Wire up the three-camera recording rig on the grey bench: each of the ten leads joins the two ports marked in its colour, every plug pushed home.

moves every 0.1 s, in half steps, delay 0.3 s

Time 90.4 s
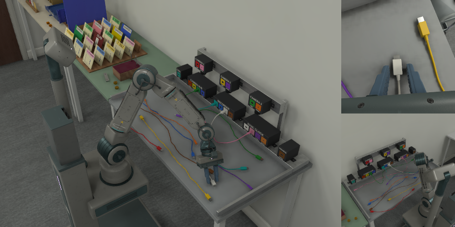C538 R537817533514589458405500468030e465711585

hold
hold
hold
hold
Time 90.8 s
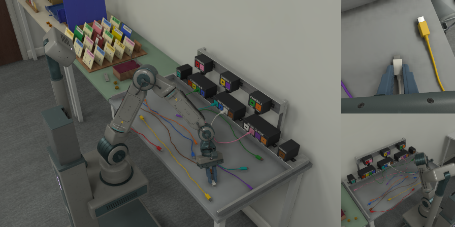C538 R537817533514589458405500468015e465711585

R500494500
R500484502
R501466506500494500500
R501452510500488500500
R502442516500478500500
R506440523500470500500
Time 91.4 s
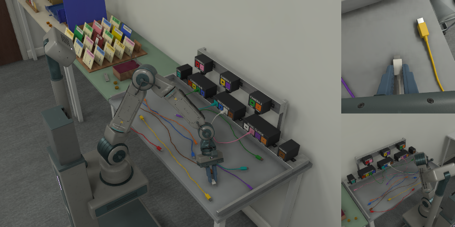C538 R537815534514589458405500468014e464710585

R509442529500466500500
R514448535498464500500
R516456541498462500500
R521462546500462500500
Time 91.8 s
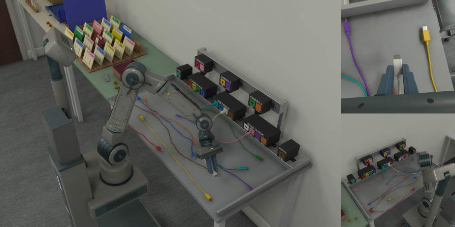C538 R538803538522589461412500452014e454705580

R523466550500462500500
R523470552500462500500
R525474554500462500500
R527480554500462500500
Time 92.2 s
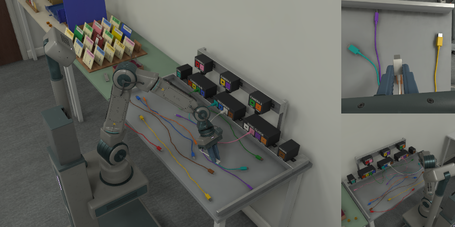C538 R541794546532589467428500430014e446702575

R528484556500462500500
R528486556500462498500
R528490556500462498500
R530494557500462500500
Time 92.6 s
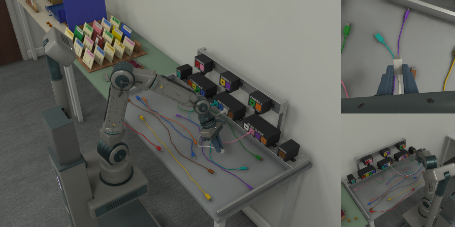C538 R547789557539589476450499413014e443701573

R530496559500462500500
R530500557500462500500
R530502555502462498500
R532504555502462498500
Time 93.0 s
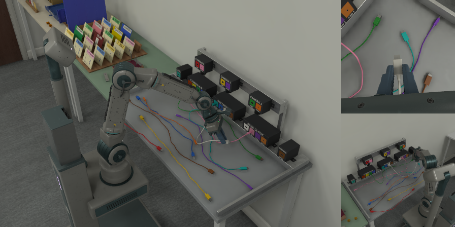C538 R552787569545588488475499403014e445701573

R532506555500462500500
R532512557500462500500
R532514555500462500500
R531516553502462498500
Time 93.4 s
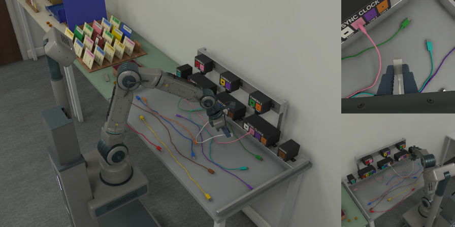C538 R559787581548588500503499400014e449703575

R531520551502462498500
R531524551500462500500
R531530549500464500500
R533538545500470500500
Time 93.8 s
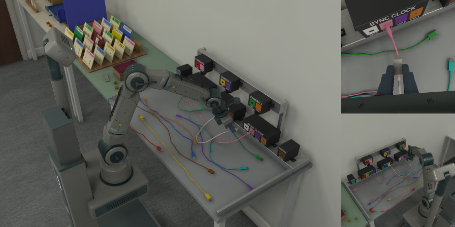C538 R565790593546588513529499404014e457705576

R530542537502480498500
R527542531502488498500
R520532522
R513522513500498500500
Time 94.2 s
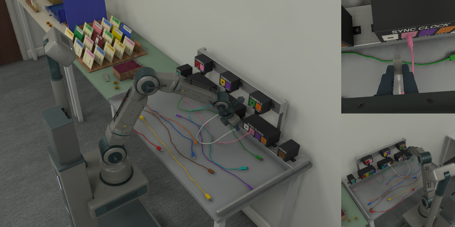C538 R572797602542588523551499414014e467710576

R507510505
hold
R500500500
hold
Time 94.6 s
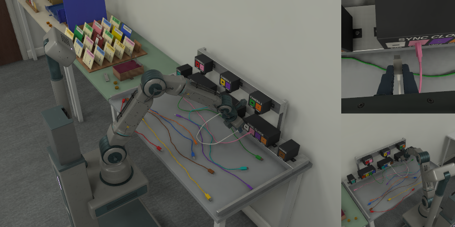C538 R576803607541587526554499416014e473714577

hold
hold
R504500502
R511500505502500498500
R515500509
